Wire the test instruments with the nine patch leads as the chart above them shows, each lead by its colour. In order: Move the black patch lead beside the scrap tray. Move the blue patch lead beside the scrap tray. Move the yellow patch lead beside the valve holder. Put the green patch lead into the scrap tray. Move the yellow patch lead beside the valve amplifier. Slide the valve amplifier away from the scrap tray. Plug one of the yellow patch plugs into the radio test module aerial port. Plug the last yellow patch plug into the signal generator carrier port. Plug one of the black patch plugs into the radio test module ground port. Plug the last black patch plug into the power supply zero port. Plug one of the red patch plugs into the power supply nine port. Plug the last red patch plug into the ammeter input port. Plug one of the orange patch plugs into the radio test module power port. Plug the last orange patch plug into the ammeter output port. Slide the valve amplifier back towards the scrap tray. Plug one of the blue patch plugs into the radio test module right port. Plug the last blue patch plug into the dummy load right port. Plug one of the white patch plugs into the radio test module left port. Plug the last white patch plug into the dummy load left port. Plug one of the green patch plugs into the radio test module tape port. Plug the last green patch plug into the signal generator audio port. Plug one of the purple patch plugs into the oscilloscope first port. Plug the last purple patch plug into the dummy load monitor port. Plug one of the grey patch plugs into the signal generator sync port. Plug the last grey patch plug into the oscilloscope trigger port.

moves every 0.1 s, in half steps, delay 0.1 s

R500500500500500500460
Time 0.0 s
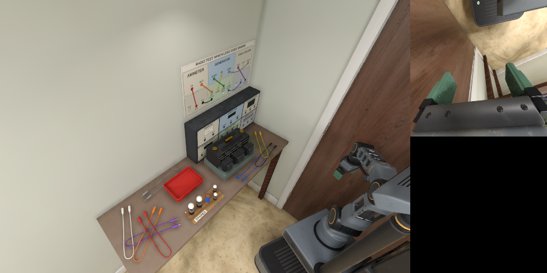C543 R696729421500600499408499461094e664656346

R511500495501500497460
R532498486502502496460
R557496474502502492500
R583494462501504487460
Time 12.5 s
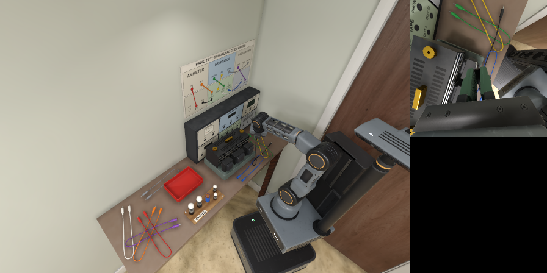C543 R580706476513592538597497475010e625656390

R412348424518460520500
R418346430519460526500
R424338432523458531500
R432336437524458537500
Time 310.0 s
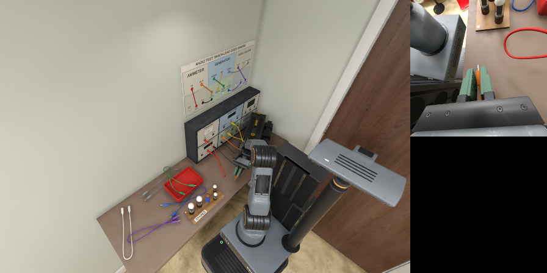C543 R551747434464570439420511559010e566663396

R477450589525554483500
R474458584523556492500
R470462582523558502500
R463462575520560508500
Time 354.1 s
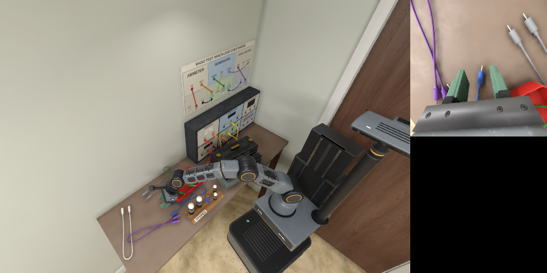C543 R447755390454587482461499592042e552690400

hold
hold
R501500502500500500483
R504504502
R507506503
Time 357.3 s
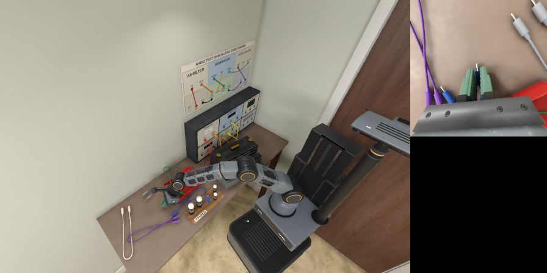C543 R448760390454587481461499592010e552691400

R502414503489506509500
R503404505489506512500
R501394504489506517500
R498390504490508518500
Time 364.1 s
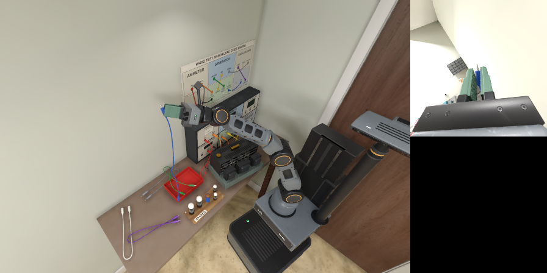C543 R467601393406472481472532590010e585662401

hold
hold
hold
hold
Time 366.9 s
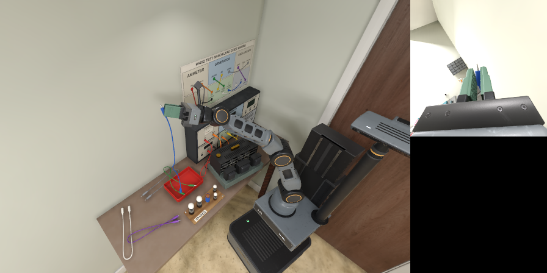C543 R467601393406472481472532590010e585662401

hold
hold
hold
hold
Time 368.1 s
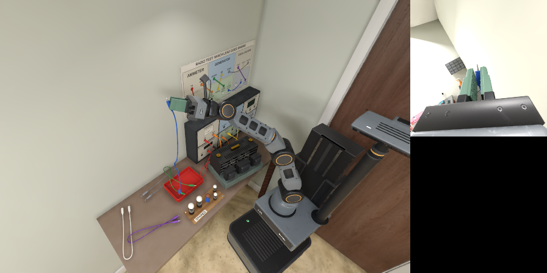C543 R474594396406472481473526593010e587661402

R564440554512512507500
R573446571513516506500
R588446586517520503500
R603444595519528500500
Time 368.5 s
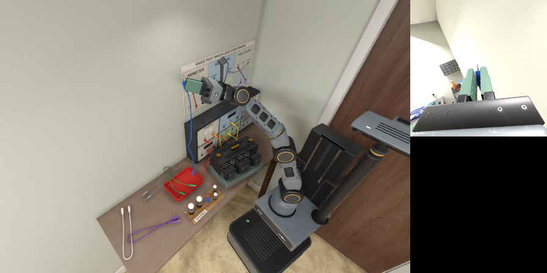C543 R487582407406469486480515597010e591660405

R614444597519534497500
R621448593518540498500
R619454587516542499500
R613464584513544498500
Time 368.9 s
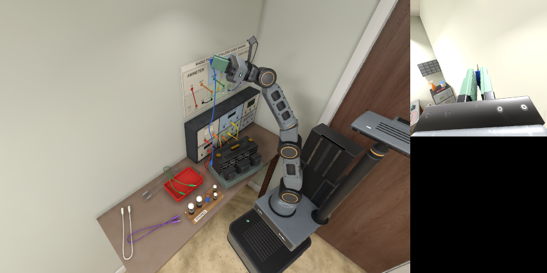C543 R511570427404471503503501600010e598658409

R610474590514548496500
R606486603513550494500
R606496621512552492500
R606504639511552491500
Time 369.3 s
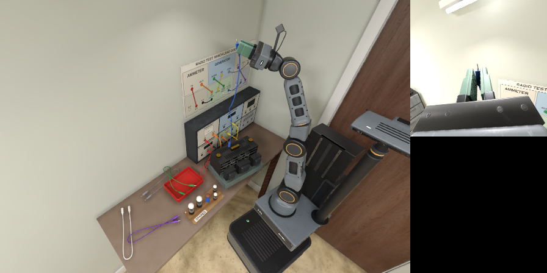C543 R537564449410472534539489592010e608656410

R608508654511552491500
R610516660509550489500
R607524659508548487500
R604532647507546488500
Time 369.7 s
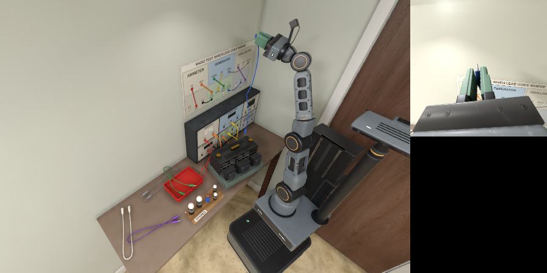C543 R561567480426475562567479572010e610658422

R604542640506546487500
R605546623507544488500
R599554617507542488500
R593562616509542489500
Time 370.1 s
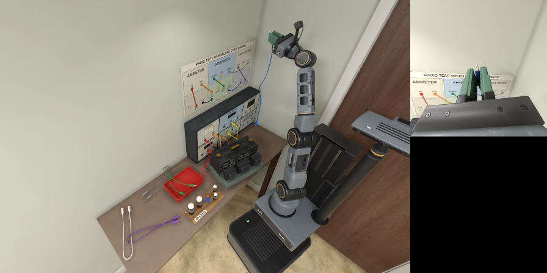C543 R580574504443477579581470550010e615658421

R587564610511540488500
R577564598507534488500
R567564583502530489500
R555560569500524493500
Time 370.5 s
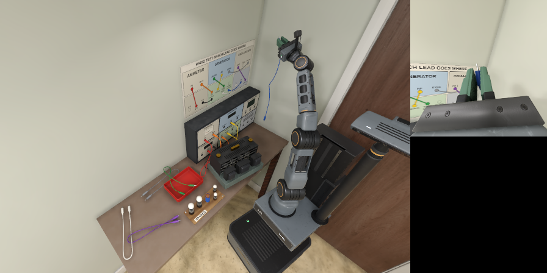C543 R600588528466476591589459523010e618657420

R549556563500520493500
R545554561500520493500
R540552557500520493500
R531542544503518493500
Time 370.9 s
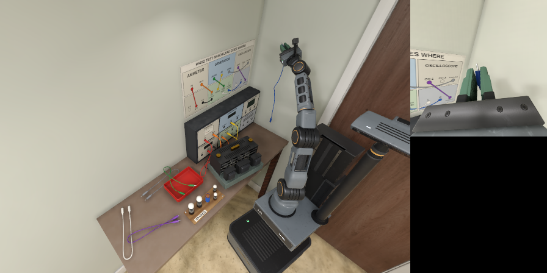C543 R611600541479477595589454509010e619658423

R524530532503514493500
R511516517
hold
hold
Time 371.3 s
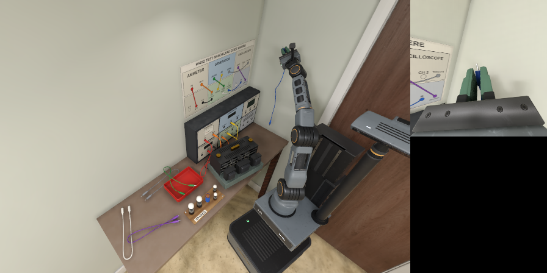C543 R615605546485477596587451501010e619659425

hold
hold
hold
hold
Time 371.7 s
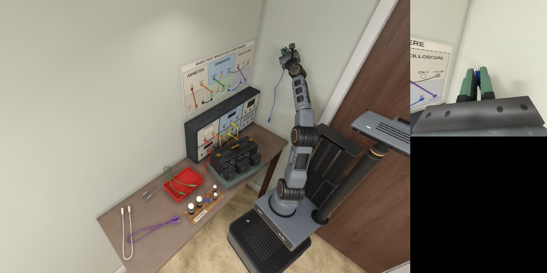C543 R614605546485477596587451501010e619659424

hold
hold
hold
hold
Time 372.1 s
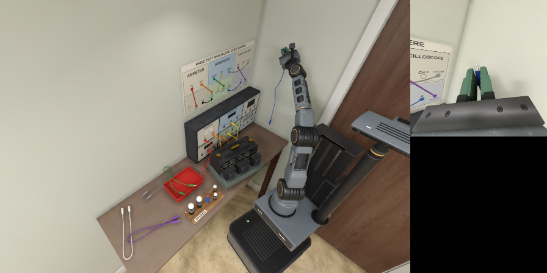C543 R614605546485477596587451501010e619659424

hold
hold
hold
hold
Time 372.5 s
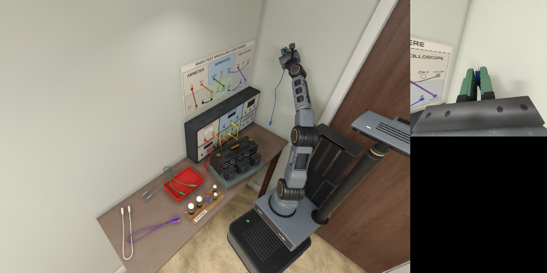C543 R614605546485477596587451501010e619659424

hold
hold
hold
hold
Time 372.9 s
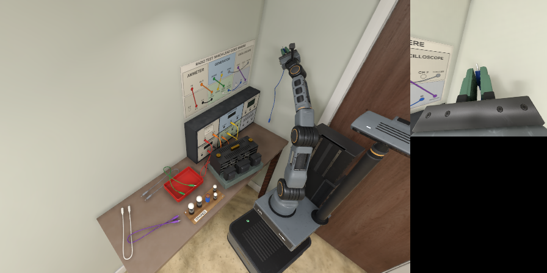C543 R614605546485477596587451501010e619659424

hold
hold
hold
hold
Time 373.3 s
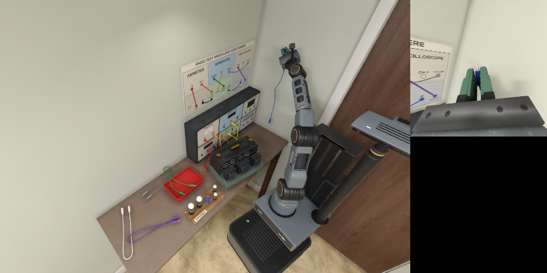C543 R614605546485477596587451501010e619659424

hold
hold
hold
hold
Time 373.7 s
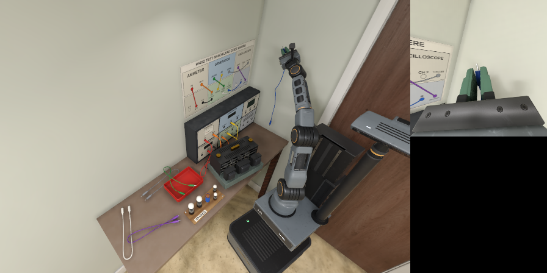C543 R614605546485477596587451501010e619659424

hold
hold
hold
hold
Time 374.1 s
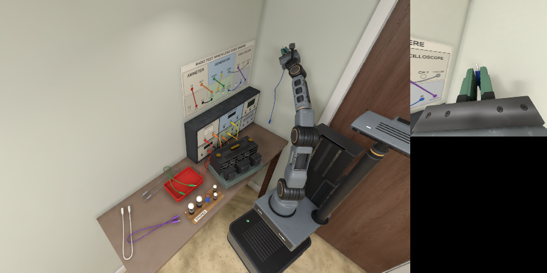C543 R614605546485477596587451501010e619659424

hold
R500526500491498501500
R499556503481496500500
R497592502471494500500
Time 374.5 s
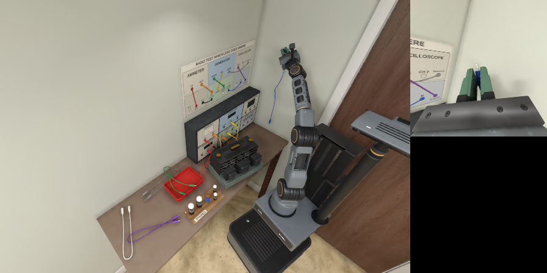C543 R614609546485481597587452504010e619658422

R493622500463494498500
R489640491457494497500
R485642477455494496500
R481642460455492496500
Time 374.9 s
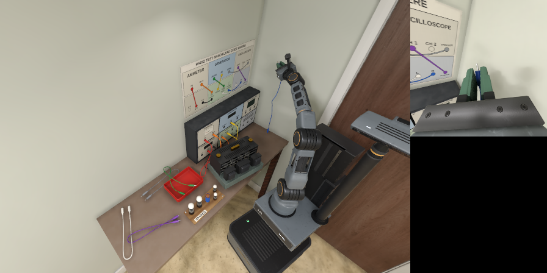C543 R613634545480507598586454521010e618656414

R478636448456492498500
R475634440456492498500
R473634437456492498500
R473630437457492497500
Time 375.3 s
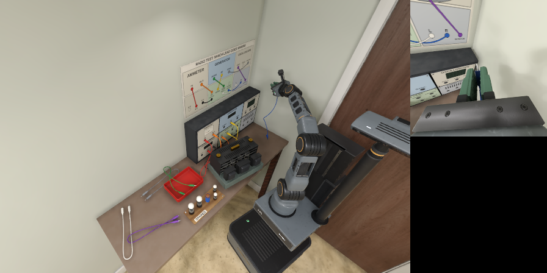C543 R608663534475537590584462539010e618655403

R475632440458492499500
R472634447458494499500
R467636457461494499500
R460634476466494499500
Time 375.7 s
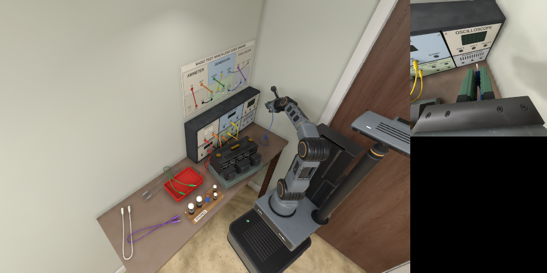C543 R603687523472559576582474551010e618655400

R455634494468496499500
R451634509473496499500
R446630516477496501500
R443628519479498502500
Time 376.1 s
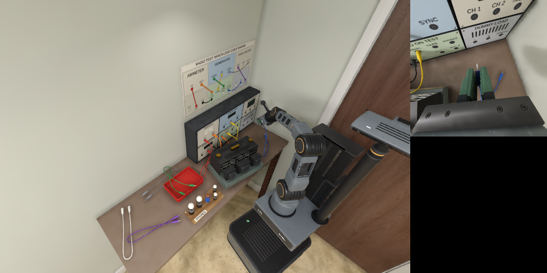C543 R592719520470576558580487559010e616656413

R444626520481498500500
R447620518481498500500
R455610515483500499500
R471586510487502499500
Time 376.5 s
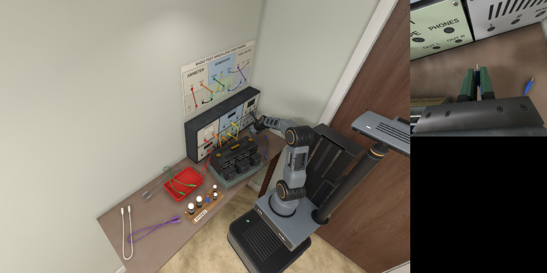C543 R582742524469583547579495561010e612660427

R486558504490500499500
R497528502
hold
hold
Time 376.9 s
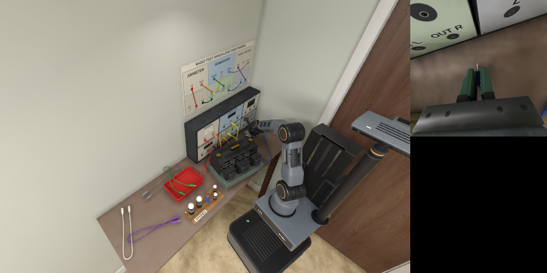C543 R578756525470586541579499561010e609665437

hold
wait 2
R500502500
R500506500
R500510500499500498500
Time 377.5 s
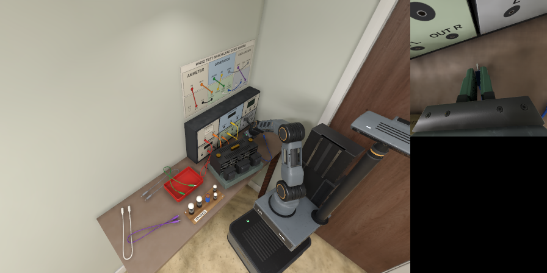C543 R578757525470586541579499561010e609665437

R500512500
R500512500
R500512500
R500512500
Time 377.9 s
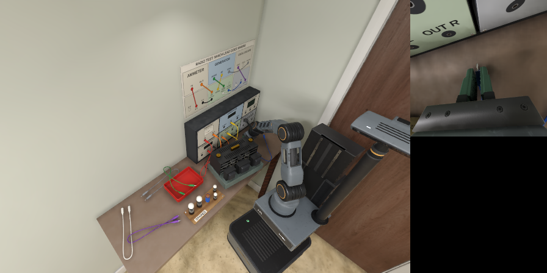C543 R578759525470587540579499561010e609665438

R500512500
R500500500
hold
hold
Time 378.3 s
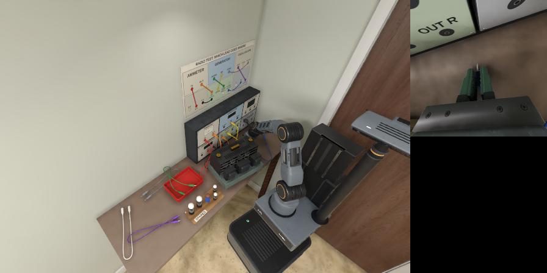C543 R578760525470587540579499561010e609666439

hold
hold
hold
R500500500500500500514
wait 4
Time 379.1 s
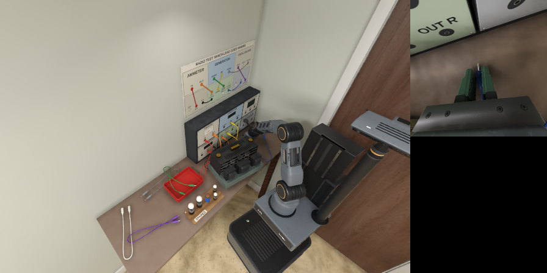C543 R578760525470587540579499561019e609666439

hold
hold
hold
hold
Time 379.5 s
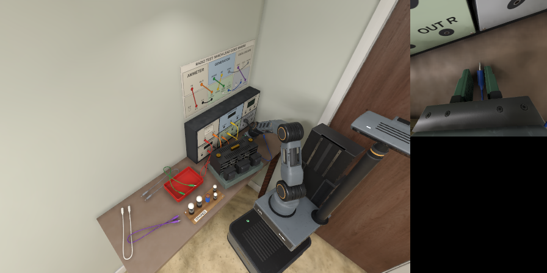C543 R578760525470587540579499561024e609666439

R503476501505500504517
R508450504511500509500
R512422507517498515500
R513412508522496519500
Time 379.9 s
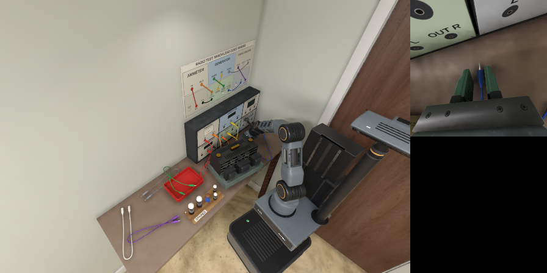C543 R579753526466583545579499561029e611663434

R509432503525496520500
R506464501524496518500
R503488501520498516500
R500496500519500514500
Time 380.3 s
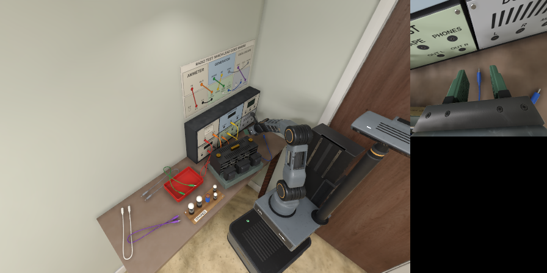C543 R581741527455569557578499563041e614660428

R499504498520500513500
R498514497519502511500
R496534493513504508500
R492550491508504504500
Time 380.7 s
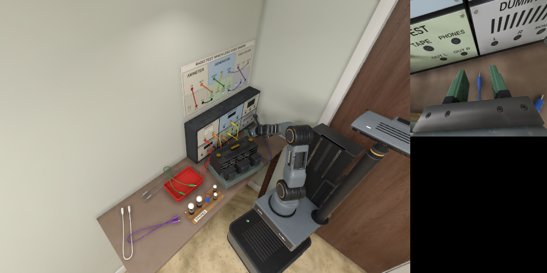C543 R580743526450557565579498562041e614661429

R493554493504504502500
R497546495501504502500
R498526497
hold
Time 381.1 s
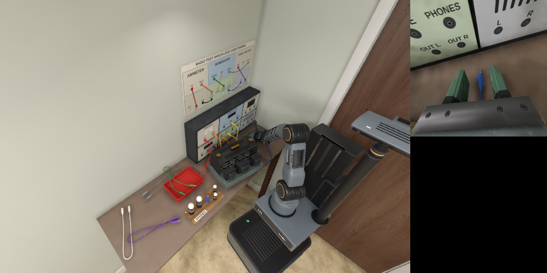C543 R579753525451554568580498560041e612663434

hold
hold
R500500500500502500483
R498504501498504501500
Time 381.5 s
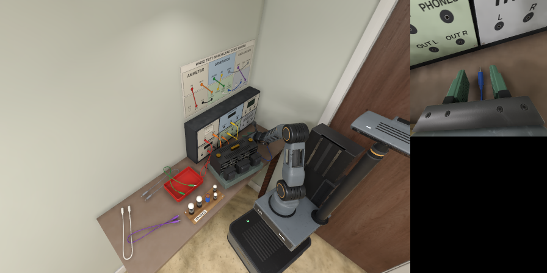C543 R579753525451554568581498559041e612663434

R499510503499506503500
R498512504499508503500
R499512503498510501500
R498510501498508501500
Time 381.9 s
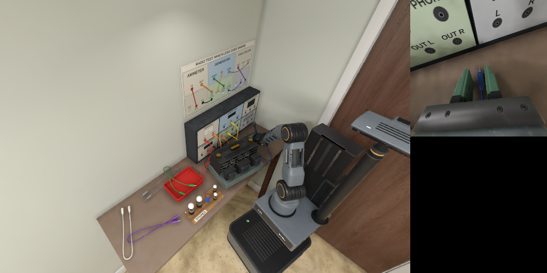C543 R579755525454554570584500555024e611664435

R500512500
R500512500
R500512500
R500510500
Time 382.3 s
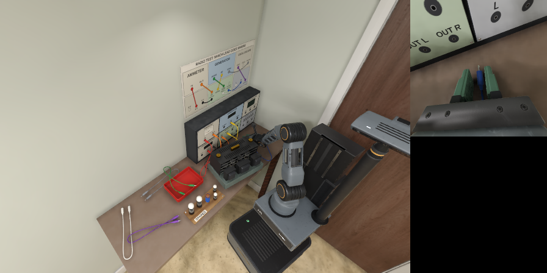C543 R579758525455554571585500553024e611664437

R500510500
R500500500
hold
hold
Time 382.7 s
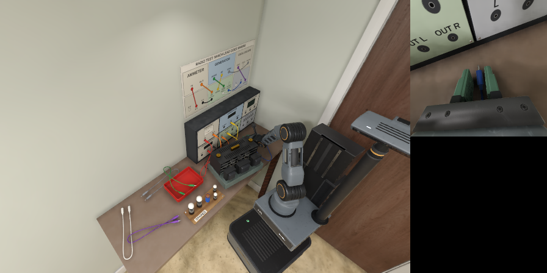C543 R579758525455554571585500553024e611665437

hold
hold
hold
R498500501500500500476
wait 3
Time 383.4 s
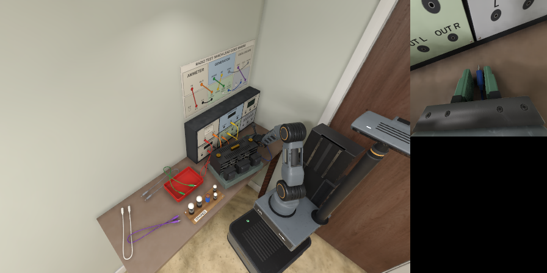C543 R579758525455554571585500553014e611665437

R500500500
hold
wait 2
R508480494503494498500
R517454489508488494500
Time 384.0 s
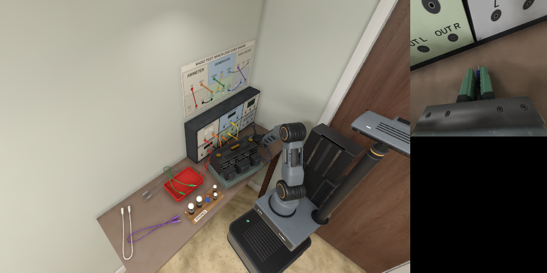C543 R579758525455554571584500554010e611664436

R522422497513488494500
R513410513517486493500
R473446525513480491500
R436496526507474488500
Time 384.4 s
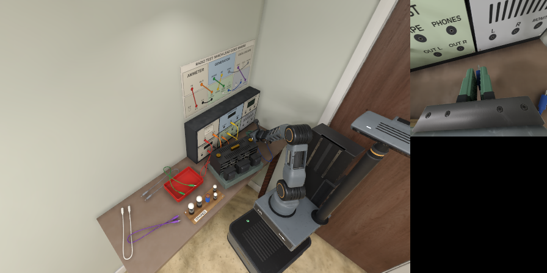C543 R582744525451550571579492560010e614660429

R430528517500480488500
R451528506498492489500
R477516498498498494500
R492506498
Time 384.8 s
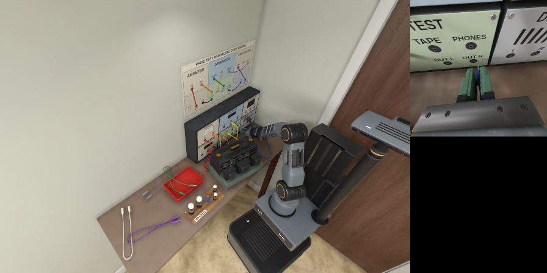C543 R570746529446553565570485570010e610663434

hold
hold
R497500499499502503500
R494500499498504504500
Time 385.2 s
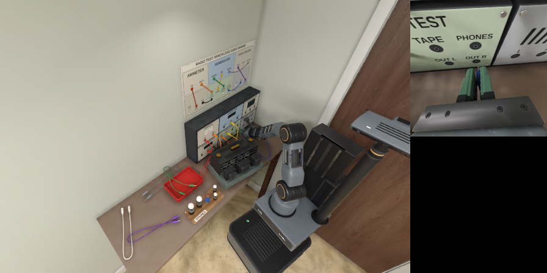C543 R569747529447554565570484570010e610663434

R491500501
R492500503
R494500506
R493500507
